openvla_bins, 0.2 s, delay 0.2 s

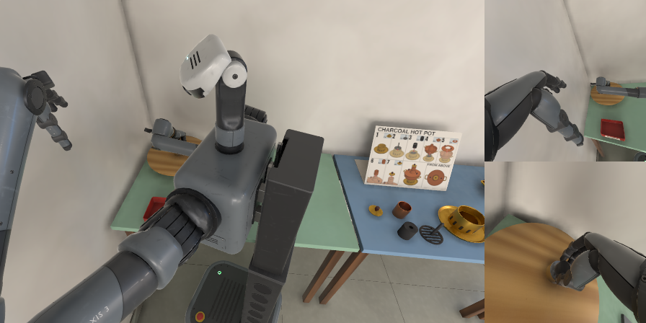R -339 -76 1270, -5 73 68, 34 -63 70, 27, tips 17 24 124, 25 68 125, 6 68 125, -13 40 66. L -369 -78 494, 7 48 87, 49 75 -45, 96, tips 17 13 122, 29 -106 123, 6 -107 125, -18 -107 121. Base. Camera 1678, 5 -73 -68

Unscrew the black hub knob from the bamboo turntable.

128 128 129 130 70 73 30 128 130 128 128 126 128 128 126 128 128 128 126 128 128 128 128 128 128 255 128 128 128 128 128 128 128 128 128 128 128 128 128 128 128
